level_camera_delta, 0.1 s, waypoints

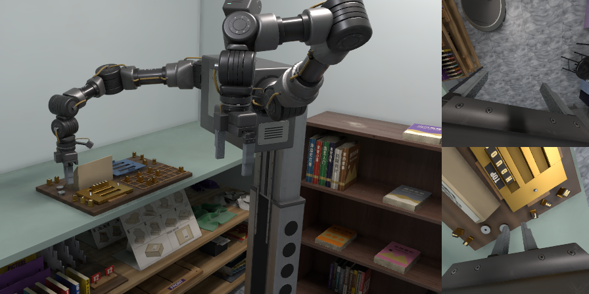R -552 672 1665, 1 100 1, 56 0 -83, 25. L 39 343 992, 0 100 0, 47 0 -88, 110. Base. Camera 762, 1 30 95, 100 -4 0

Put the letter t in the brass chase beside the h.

R420500590499548501500 L500499503500500500500 B500500500
